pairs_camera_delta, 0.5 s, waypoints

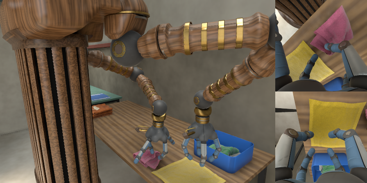R 296 310 861, 3 97 22, 18 -22 96, 70, tips 0 -45 179, 45 0 179, 0 45 179, -45 0 179. L 104 354 1037, -3 95 30, -63 -25 73, 38, tips 0 29 179, 146 0 157, 0 -29 179, -145 0 158. Base. Camera 649, -4 -98 -22

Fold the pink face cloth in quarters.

R: position x=+0 y=+0 z=+0 grip=+1 thumb thumb_x=+0 thumb_y=+0 thumb_z=+0 index index_x=+0 index_y=+0 index_z=+0 middle middle_x=+0 middle_y=+0 middle_z=+0 ring ring_x=+0 ring_y=+0 ring_z=+0 | L: position x=+6 y=+29 z=-1 rotation rx=-0.1 ry=+0.0 rz=-0.2 grip=+1 thumb thumb_x=+0 thumb_y=-1 thumb_z=-1 index index_x=+0 index_y=+0 index_z=+0 middle middle_x=+0 middle_y=+0 middle_z=+0 ring ring_x=+0 ring_y=+0 ring_z=+0 | base forward=+0 left=+0 turn_left=+0.0
